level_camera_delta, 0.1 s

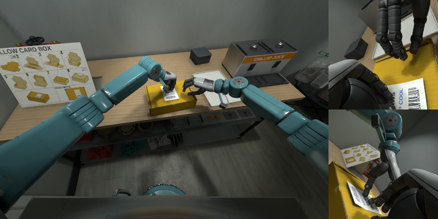R 119 460 444, -53 81 27, -75 -59 31, 17, tips 15 31 124, 22 63 125, 4 64 126. L 28 480 474, 1 100 2, -66 3 -75, 8, tips 15 -35 124, 21 -59 125, 4 -58 125. Base. Head 0 54. Camera 1329, 0 81 58, 100 0 0

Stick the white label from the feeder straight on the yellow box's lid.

R506505508493481494499t500500500i500499500 L500505500500500500499t501499500i500500500m500500500 B500500500
